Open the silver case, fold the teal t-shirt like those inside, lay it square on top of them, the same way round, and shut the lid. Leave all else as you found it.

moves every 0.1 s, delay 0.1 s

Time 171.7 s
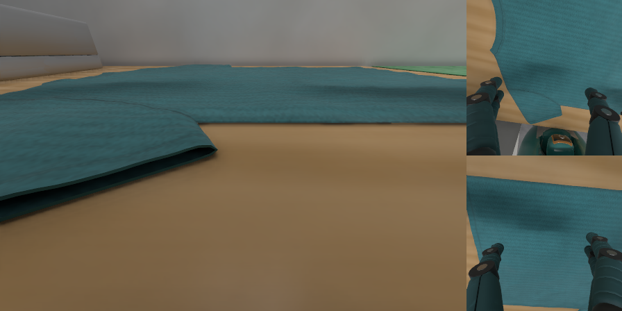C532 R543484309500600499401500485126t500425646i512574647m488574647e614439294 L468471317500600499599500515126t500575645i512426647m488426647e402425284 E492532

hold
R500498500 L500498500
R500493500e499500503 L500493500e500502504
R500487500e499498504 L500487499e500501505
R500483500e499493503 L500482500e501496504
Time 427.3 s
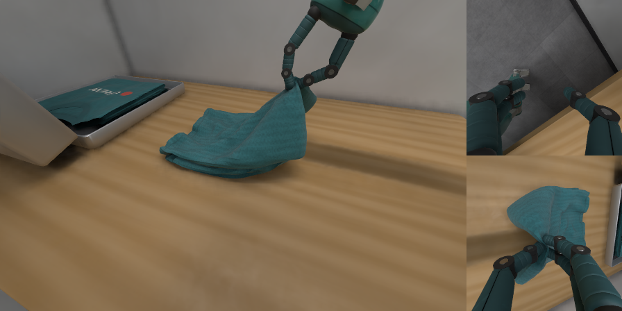C540 R526523330461592502414462534000t500493645i512505647m488505646e616482297 L411546232500600500456499590061t500540646i512462646m488462647e377459172 E475540

R499491501
R499497500
hold
hold
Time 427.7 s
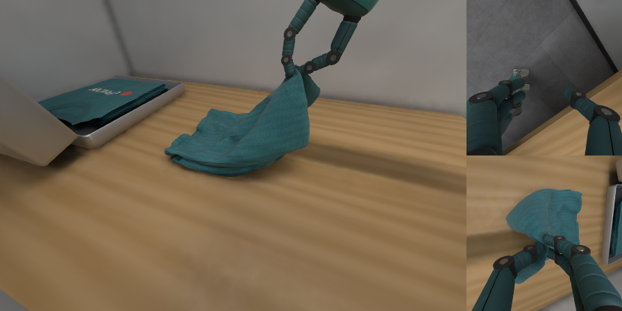C540 R525521330461592502414462533000t500493645i512505647m488505646e615481298 L411546232500600500456499590061t500540646i512462646m488462647e377459172 E475540

hold
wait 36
R500491500
R501483501500501500500
R501478501500502500500
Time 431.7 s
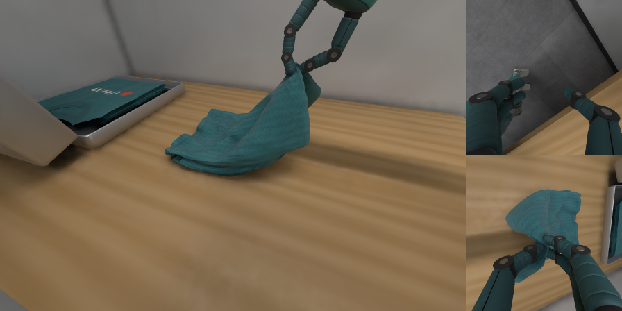C540 R526517330461592503414462534000t500493645i512505647m488505646e615479298 L411546232500600500456499590061t500540646i512462646m488462647e377459172 E475540

R501477501
R500476501500502500500
R500475501
R500474501500502500500
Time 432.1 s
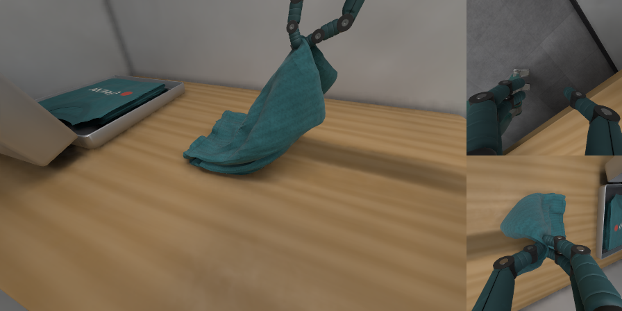C540 R526507330461592504415462536000t500493645i512505647m488505646e614475299 L411546232500600500456499590061t500540646i512462646m488462647e377459172 E475540

R501474501500502500500
R501474500500502501500
R501474501500502501500
R501474501500502500500
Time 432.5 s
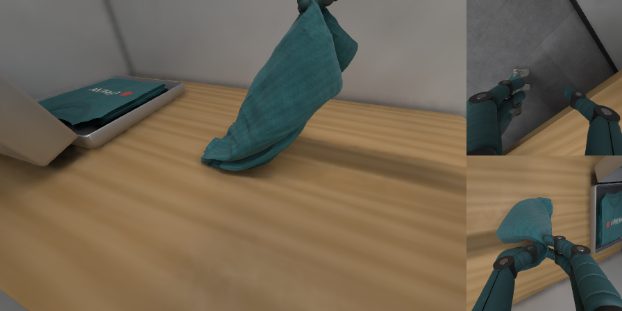C540 R526496331460592505416462539000t500493645i512505647m488505646e613471301 L411546232500600500456499590061t500540646i512462646m488462647e377459172 E475540

R501475501500502500500
R501477500500503500500
R501478500500503500500
R501480500500505500500
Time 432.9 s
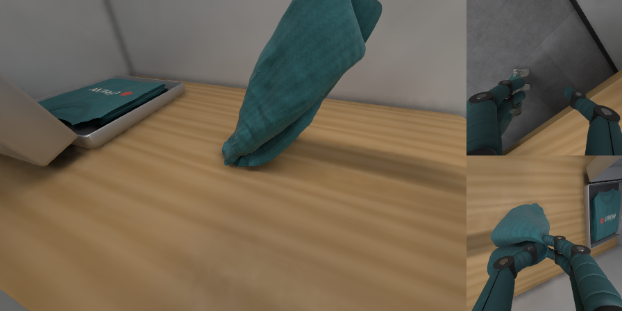C540 R527486331461592507418462542000t500493645i512505647m488505646e611467302 L411546232500600500456499590061t500540646i512462646m488462647e377459172 E475540

R502482500500508500500
R502482500500511500500
R501482500500512500500
R501484500500513500500
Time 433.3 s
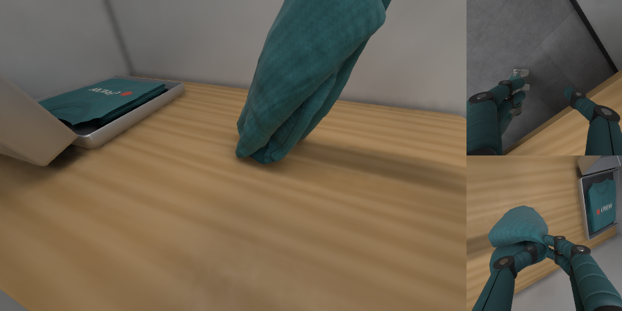C540 R527477331463592513426462555000t500493645i512505647m488505646e610462302 L411546232499600500456499590061t500540646i512462646m488462647e377459172 E475540

R501485500500513501500
R502485500500513501500
R502485499500514500500
R502486499500514500500
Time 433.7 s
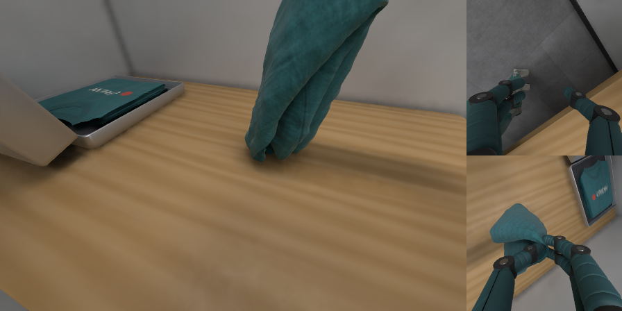C540 R528472331465592520437462568000t500493645i512505647m488505646e609458302 L411546232499600500456499590061t500540646i512462646m488462647e377459172 E475540

R502488500500514500500
R502490500500514500500
R502491499500514500500
R502492499500514500500
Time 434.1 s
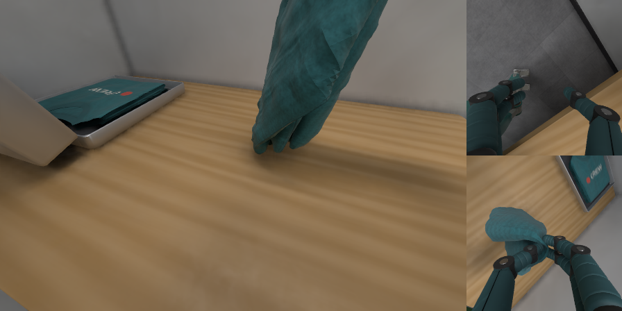C540 R529468331470592526453462579000t500493645i512505647m488505646e608455303 L411546232500600500456499590061t500540646i512462646m488462647e377459172 E475540

R501493499500514500500
R501495499500514500500e499488498
R502496500500514500500e501485496
R503495500500514500500e500487497
